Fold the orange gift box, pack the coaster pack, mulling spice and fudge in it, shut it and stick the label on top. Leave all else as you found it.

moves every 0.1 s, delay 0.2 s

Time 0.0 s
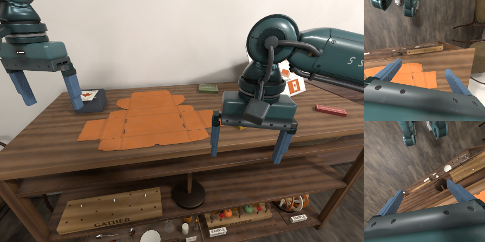C530 R533560320500600501402500518110e599520286 L431542342500600500402500517110e394496277 E510530

hold
R500498500 L500498500
R500491500e500492500 L500492500e500492500
R500483500e500483500 L500483500e500483500
R500477500e500478500 L500477500e500478500
R500474500e499477500 L500474500e501477500
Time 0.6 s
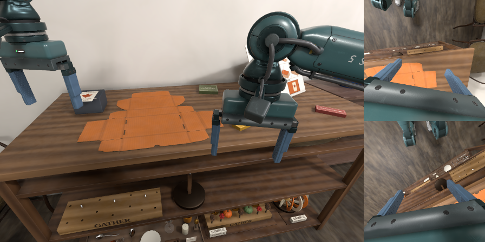C530 R534559320500600501402500518110e599521286 L431541342500600500402500517110e394497277 E510530

R500476500e499477500 L500475500e501478500
R500480500e500479500 L500479500e500479500
R500480500e500480500 L500480500e500479500
R500480500e500479500 L500480500e500479500
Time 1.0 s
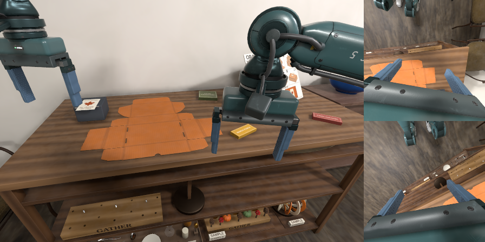C530 R534558320500600501402500518110e598521286 L431540342500600500402500517110e394496277 E510530

R500481500e500480500 L500481500e500480500
R500484500e501482500 L500484500e499481500
R500491500e501488500 L500491500e498487500
R500498500 L500498500
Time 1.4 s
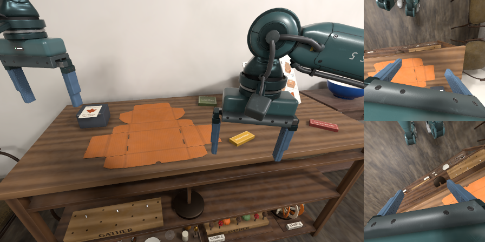C530 R534558320500600501402500518110e598521286 L431540342500600500402500517110e394496277 E510530

hold
hold
hold
hold
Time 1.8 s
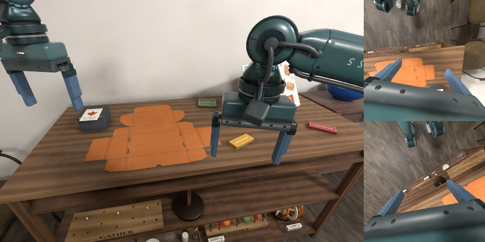C530 R534560320500600501402500518110e599521286 L431542342500600500402500517110e394496277 E510530

B503498503
B510494511
B520489523
B530484534
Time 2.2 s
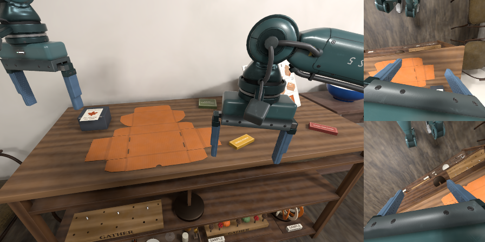C530 R534560320500600501402500518110e599521286 L431542342501600500402500517110e394496277 E510530

B539480543
B547477551
B552474557
B556472561
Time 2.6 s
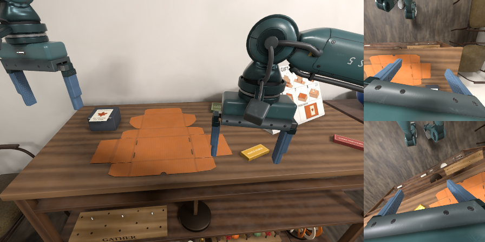C530 R533560320500600501402500518110e598520282 L431542342500600501402500517110e393496277 E510530

B557472562
B557472562
B556473562
B553474559
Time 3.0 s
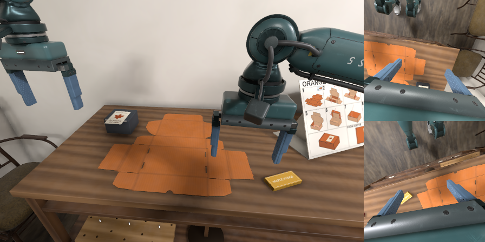C530 R533560320500600501402500518110e598520281 L431542342500600500402500517110e392496277 E510530

B546477551
B539480543
B531484535
B522488525
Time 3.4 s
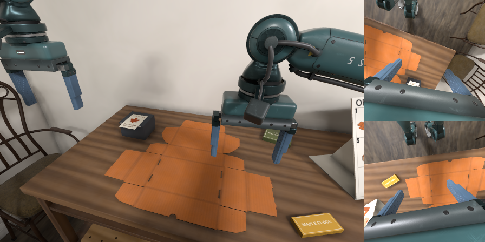C530 R533560320500600500402500518110e598520282 L431542342500600500402500517110e393496276 E510530

B511494513
hold
hold
hold
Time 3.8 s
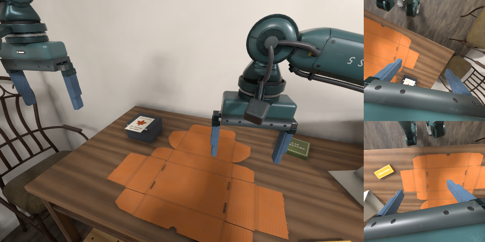C530 R533560320500600500402500518110e598520286 L431542342500600500402500517110e393496277 E510530

hold
hold
hold
E499501
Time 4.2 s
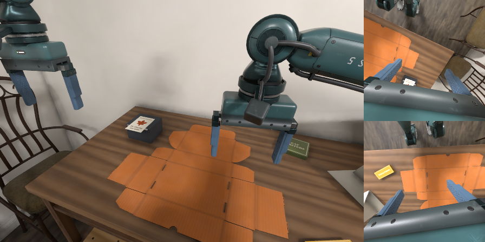C530 R533560320500600501402500518110e599520286 L431542342500600500402500517110e394496277 E510530

E489516
E472540
E457561
E455563
E468545
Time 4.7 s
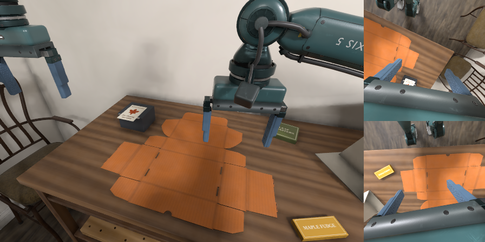C535 R527558323500600501401500511110e595518293 L423540338500600500401500511110e391494270 E506536

hold
hold
hold
hold
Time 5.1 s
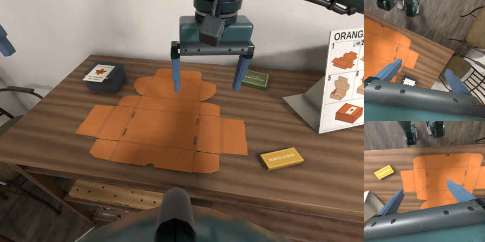C546 R514554328500600501400500498110e585515308 L409536329500600500400500497110e386490257 E498547

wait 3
Le505493498
Le510486496
Le513484495
Le514484495
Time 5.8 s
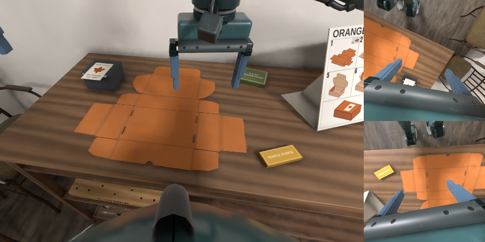C546 R514554328500600501400500498110e585515308 L409536328500600500400500497110e388487256 E498547

R501503499500500500460 L496497503503501501460
R503512496500501501460 L487491510510503504460
R506524493500503501460 L475482519518506509460e489506485
R509538489500505501460 L461470526527509515460e486508477
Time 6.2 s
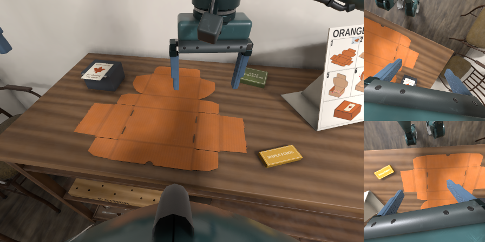C546 R514555328500600501400500498101e586516308 L407535330499600504400499498104e391483253 E498547

R512550486500506502462 L452458529532512519460
R514557484500506503500 L449450526532513523500
R514558483500506503500 L449445521531512526500
R513555483500506502500 L452441515529511529500
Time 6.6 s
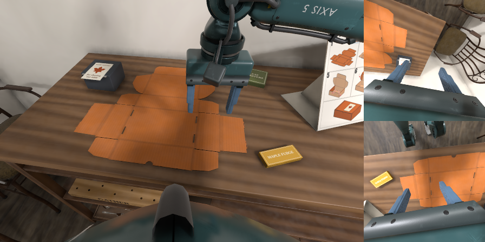C546 R519574323497600501400497505065e595526306 L390520341480587545404474508068e384487242 E498547

R511546486500505502500 L456439508526511532500
R508533490500504502500e511514494 L460440502523510534500
R505520494 L465442497521508536500
R502508498 L472445493519506538500
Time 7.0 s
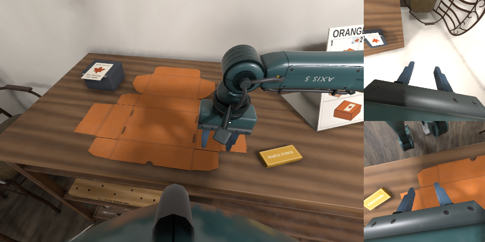C546 R524594316494600501401494513050e601536303 L372498346463552577422438505050e379493234 E498547

L480450491516505539500
L488457490514504539500
L494463489512503540500
L502471491509502540500
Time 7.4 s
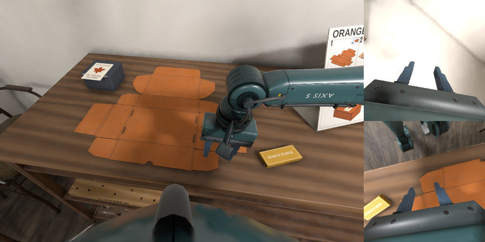C546 R525600315493600501401493515050e602538302 L359474344456504590467406489050e374504228 E498547

L511478494508501541500
L519485497507500542500
L526493501506500541500
L534501505505500540500
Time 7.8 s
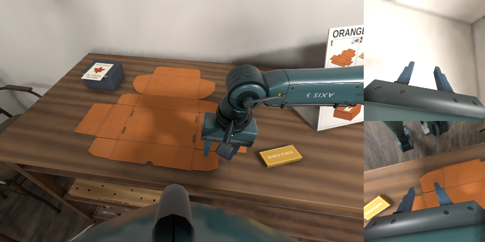C546 R525599315493600501401493515050e602538302 L360460340470466589527407474050e369517227 E498547

L540508508504500541500
L546515511504501541500
L548520513504502540500
L544522513503502533500
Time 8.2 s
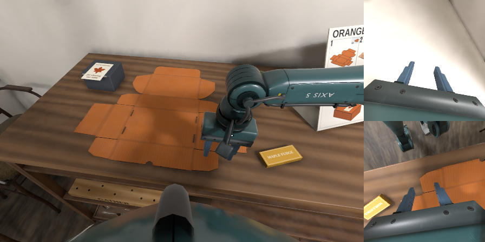C546 R525599315493600501401493515050e602537302 L374460341498449586575443468050e367528231 E498547

L539522511502502528500
L540524510503503527500
L549533512504505532500
L558543513504506538500e501511521
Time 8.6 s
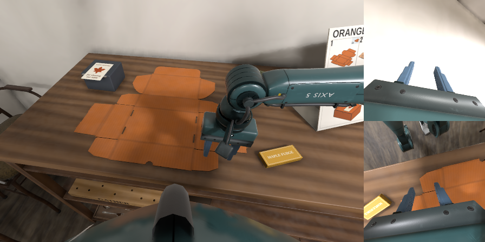C546 R525599315493600501401493515050e602538302 L394469347527451583593490464050e366534237 E498547

L563550511505508540500e502509522
L561554509505510539500e504510525
L558559506505511538500e505510525
L554562503506512538500e506508524
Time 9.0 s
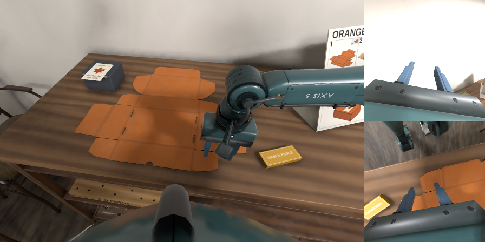C546 R525600315493600501401493515050e602538302 L419488351558469576580542456050e367540247 E498547

L550565498506514538500
L546569495505516538500
L539572492505517538500
L532573489505518537500
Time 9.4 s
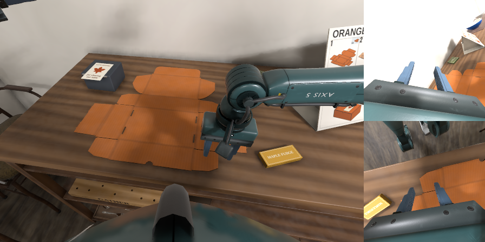C546 R525599315493600502401493515050e602537302 L443515352579503561534581452050e370544257 E498547

L523573485504520536500
L515571483503521536500e508502518
L506571481503522536500
L497567480502522535500
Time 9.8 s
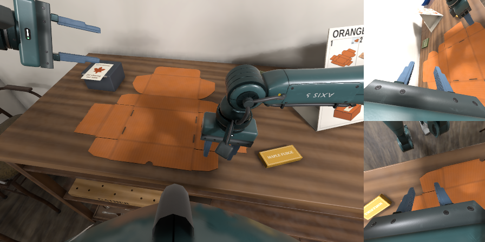C546 R525600315493600501401493515050e602538302 L457547348580545540472586458050e374548267 E498547

L487563478500523534500
L478560478499524534500
L469555477497524534500
L464547478496523533500
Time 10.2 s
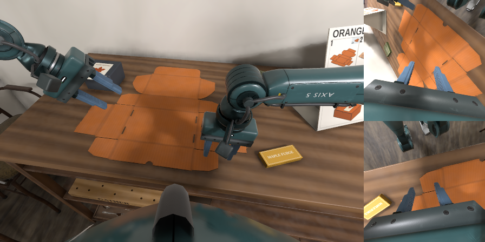C546 R525599315493600501401493515050e602537302 L456577339555582518421558480050e377549274 E498547

L467533483496518526500
L474521488496512518500
L487509494498506509500
L497502498
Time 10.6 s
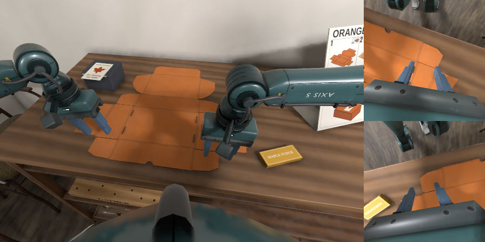C546 R525599315493600501401493515050e602537302 L442597330515599501402515510050e380550277 E498547

hold
hold
R497508502499501500500 L499509501
R495516503 L497519502
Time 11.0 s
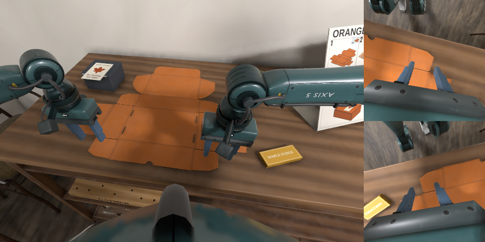C546 R525599315493600501401493515050e602537302 L438599328507600499401507515050e380550277 E498547

R495519504 L497522502500500501500
R496519503 L498521501
R498516501 L500517501
R499513500 L500514500
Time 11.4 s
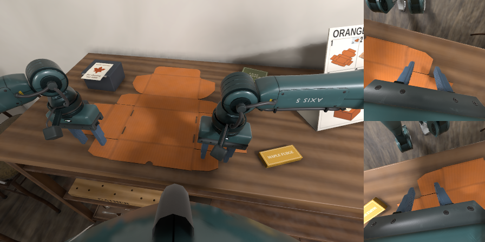C546 R523606316493600500401493516050e600542304 L437607329506600499401506515050e380553277 E498547

R500507500 L500508500
hold
hold
R497503501 L503504500
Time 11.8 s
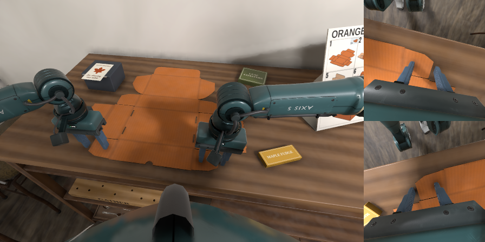C546 R523609317493600501401493515050e599543305 L437610329506600500401506515050e380554277 E498547

R495501502 L506501499e500496502
R493501502 L507500499e500498501
R495501502500499502500 L507500499e501501501
R501501502500498502500 L508500497500499498500
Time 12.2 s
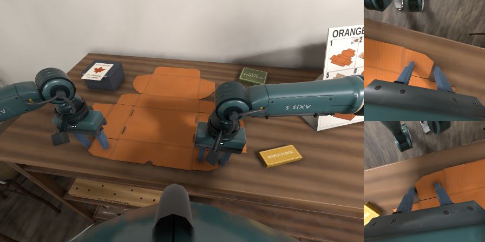C546 R522609317495600500401495516050e598543305 L438610329505600499401505515051e381552278 E498547

R508501503500497502500 L511500494500497499500
R517501505500495501500 L519501489500495499500
R526501507500493501500 L527501486499493499500
R528501508500492501500 L531501484499493499500
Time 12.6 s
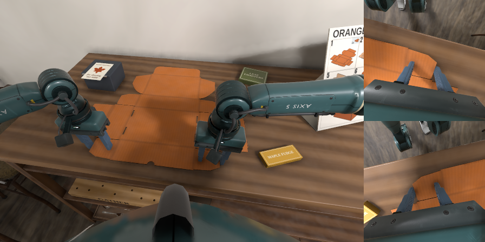C546 R523609317493600500401493513050e600543304 L441610327506600499401506513051e382553278 E498547

R526501507501492501500 L530501485500493498500
R520501506501494500500 L524500488500494498500
R514501504500496500500 L518501492499496498500
R506501502 L510501496
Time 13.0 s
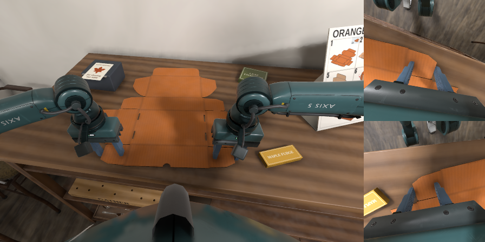C546 R534609320493600500400493502050e609542298 L451610322505600500400505502052e385555282 E498547

hold
hold
R498502500
R496502500
R495502500 L505501500
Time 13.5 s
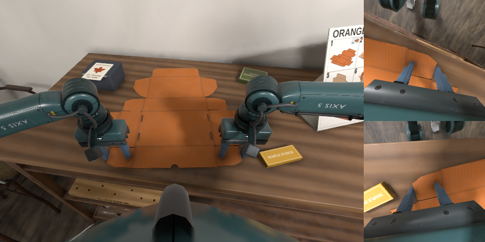C546 R538609321494600500400494499050e611542296 L455610320505600500400505499051e386556284 E498547

R493501500 L507501500
L507500500
R493499500 L506499500
R494498500 L506497500
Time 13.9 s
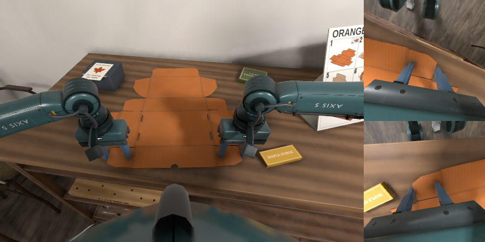C546 R538609321495600500400495499052e610542297 L455610320505600500400505498052e387556284 E498547

R493495500 L507495500
R493491499 L507492500
R492488499 L507488499
R491485499e498492502 L509485499
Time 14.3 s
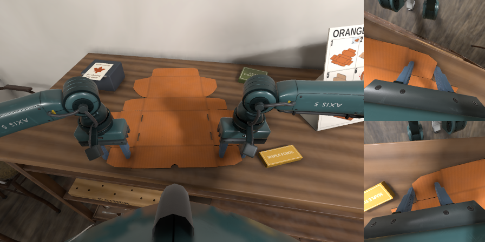C546 R538608321495600499400495499052e610541296 L455609320505600500400505498052e387556284 E498547

R489483499e496490504 L511484500
R485482499 L514483500
R482483499 L518483500
R477485499500499506500 L522485500500501495500
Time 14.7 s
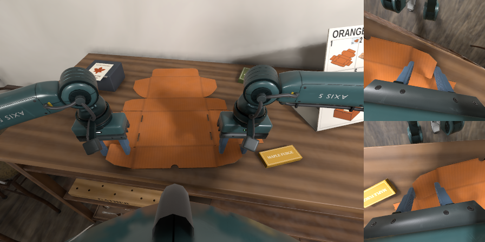C546 R536602321495600500400495499051e609538297 L457603320505600500400505498052e387554286 E498547

R474490499500499509500 L526489500500500491500e505496506
R470494499499499514500 L529493500500500486500e502502501
R468499499499499519500 L530499500500501481500
R469506499499499521500 L531505500500501479500
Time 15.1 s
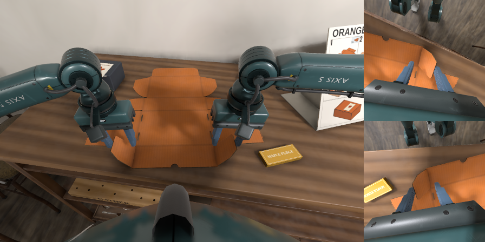C546 R530594322492600500400492499051e606534300 L463594320508600500400508498052e391551291 E498547

R471513500498499521500 L529512500499501480500
R474521500498500516500 L526521500498501485500
R478529500499500509500 L522528500499500490500
R479519500500500506500 L520520502
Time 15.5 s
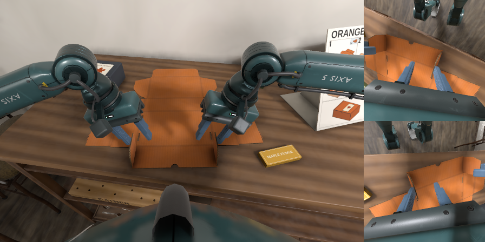C546 R517590322466594500406466498048e607538300 L476590321534594502406534499049e390554290 E498547

R484514498 L515515500
R490515499 L510516500
R495516500 L505516500
R498511500 L502511500
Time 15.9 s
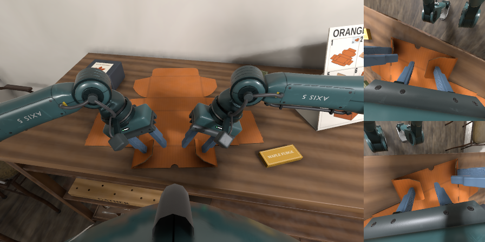C546 R508601321458591499409458499050e603546301 L485601320542591501409542499050e394562289 E498547

R500505500 L500505500
R504495500500500499500 L496495500499500501500
R509486500500500498500 L492486500
R513478501500500497500 L487478500500500502500
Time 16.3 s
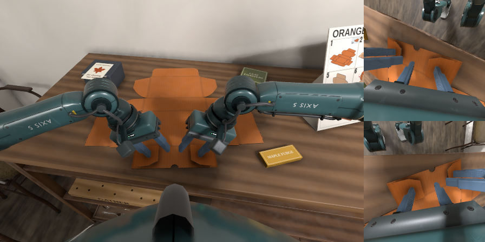C546 R508604321458591499409458499050e603547301 L485605320542591501409542499050e394563289 E498547

R517476502500500496500 L482476501500500504500
R525482506500500493500 L474482505500500508500
R532490512500500489500 L468489511500500511500
R527496527500500489500e497486503 L472496526500500511500
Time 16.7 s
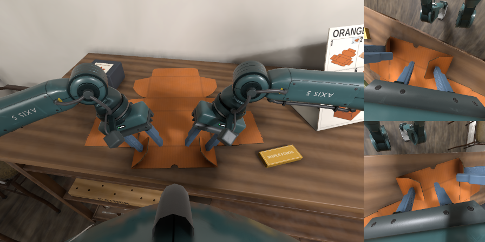C546 R513596321462592499408462499050e606542300 L480596320538592500408538499050e392558288 E498547

R519501542500499490500 L479501541500500510500
R516505548500499492500 L482505547500500509500
R516508547500500493500 L482507547500500507500
R517509546500500494500 L481508546500500506500
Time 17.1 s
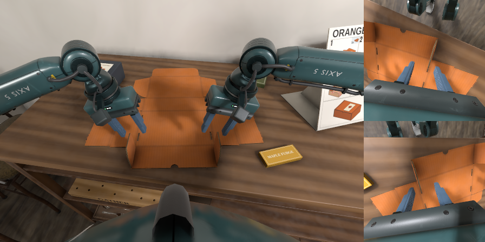C546 R525593333476597499403476499050e605537301 L468594331523597500403523499050e393553291 E498547

R518510547501500494500 L480509547500500506500
R518511547501500495500 L480510547501500505500
R517511547501500495500 L480510546501500505500
R515513545501500495500 L483513545501500505500
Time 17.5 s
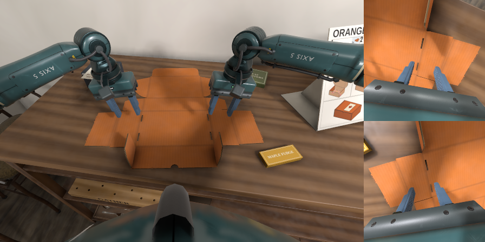C546 R532597353486599499401486499050e597538305 L460597352514599499401514499050e401551298 E498547

R510517540501500496500 L488516540501500504500
R504520529 L495519530
R499520518 L500520519
R499518509 L501519509
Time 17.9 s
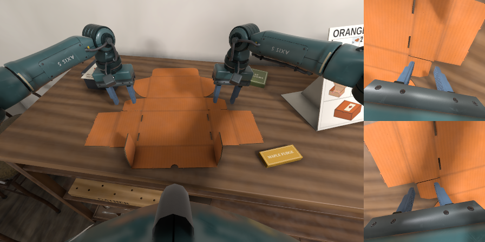C546 R539602372492600499400492499050e585540311 L452602370508600499400508499050e412550305 E498547

R499515503 L501515503
R499509500 L501509500
hold
hold
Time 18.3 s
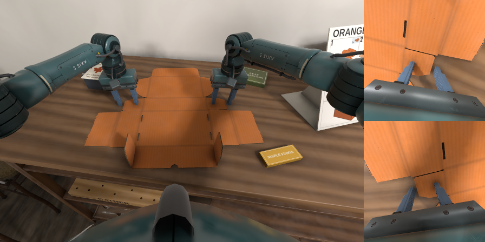C546 R539609377493600499400493499050e579544313 L452610376507600500400507499051e419552307 E498547

R495505499499501501500 L505504499500499500500
R492503498 L509502498
R490503498 L511502498
R490502498 L508501499
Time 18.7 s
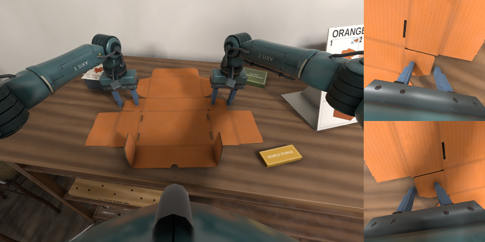C546 R539609378494600500400494499051e579544313 L453610376506600501400506498051e419552307 E498547

R492501498 L505500500
R493500498500500502500 L504499500
R493499498 L504498500
R494497499 L505496500
